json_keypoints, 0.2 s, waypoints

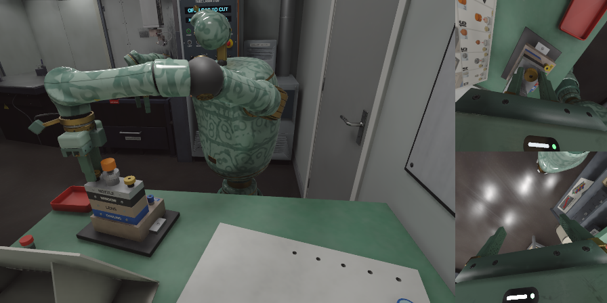R 294 -361 186, 0 0 -100, 0 100 0, 110. L 610 155 187, 0 0 -100, -59 -81 0, 31. Base. Camera 659 780 497, -54 -72 -44, -79 61 -2
{"right": {"points": [293.9, -361.4, 305.7, 294.0, -426.5, 185.8, 293.8, -296.5, 185.6]}, "left": {"points": [610.1, 154.6, 307.4, 594.6, 134.3, 187.4, 624.7, 175.6, 187.4]}, "base": [0.0, 0.0, 0.000]}

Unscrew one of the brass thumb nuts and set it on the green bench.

{"right": {"points": [293.8, -361.8, 305.7, 293.9, -426.9, 185.7, 293.7, -296.9, 185.6]}, "left": {"points": [609.8, 154.8, 307.1, 583.5, 155.2, 187.3, 634.6, 154.5, 187.0]}, "base": [0.1, 0.0, -0.001]}
